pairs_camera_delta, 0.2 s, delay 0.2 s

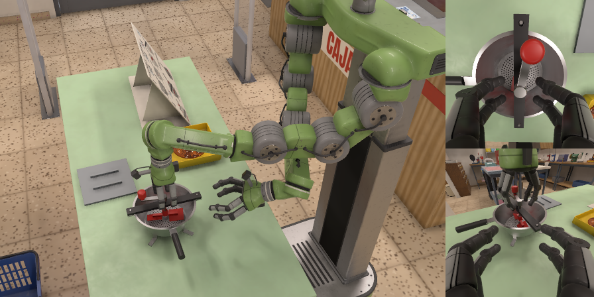R -16 159 1521, -92 20 33, 12 -66 74, 70, tips 18 -43 147, 18 43 147, -18 43 147, -18 -43 147. L -180 150 1541, -2 75 66, -32 -64 70, 50, tips 18 33 146, 18 -32 146, -18 -32 147, -18 32 147. Base. Camera 2067, 2 -75 -67

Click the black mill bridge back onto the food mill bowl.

R: position x=+0 y=+0 z=+0 grip=+1 thumb thumb_x=+0 thumb_y=-1 thumb_z=+0 index index_x=+0 index_y=+0 index_z=+0 middle middle_x=+0 middle_y=+0 middle_z=+0 ring ring_x=+0 ring_y=+0 ring_z=+0 | L: position x=+0 y=-47 z=-59 rotation rx=+0.0 ry=-0.8 rz=+0.1 grip=+20 thumb thumb_x=+0 thumb_y=+9 thumb_z=+0 index index_x=+0 index_y=-10 index_z=+0 middle middle_x=+0 middle_y=-11 middle_z=+0 ring ring_x=+0 ring_y=+11 ring_z=+0 | base forward=+0 left=+0 turn_left=+0.0
